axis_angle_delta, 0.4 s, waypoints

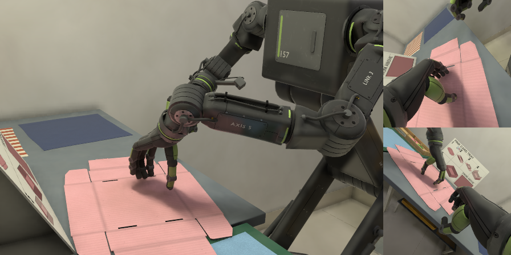R 401 -102 69, 32 9 -94, 91 25 33, 27, tips 16 17 107, 16 76 108, 6 44 74, -10 40 66, -21 39 60. L 543 40 28, 0 -1 -100, -15 99 -1, 61, tips 15 -9 124, 21 -85 125, 4 -85 125, -12 -85 122, -28 -87 109. Base. Camera 981 828 438, -53 -79 -31, -84 54 3

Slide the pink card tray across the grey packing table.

right position: 0.0 0.0 0.0; gripper: 2.7; thumb: 0.0 0.0 0.0; index: 0.0 0.0 -0.1; middle: 0.0 0.0 0.0; ring: -0.1 0.0 0.0; little: 0.0 0.1 0.0
left position: 4.1 2.6 0.0; rotation: 0.03 -0.11 -0.99 4.1; thumb: 0.0 0.0 0.0; index: 0.0 0.0 0.0; middle: 0.0 0.0 0.0; ring: 0.0 0.0 0.0; little: 0.0 -0.1 0.0
base: 0.0 0.0 0.0
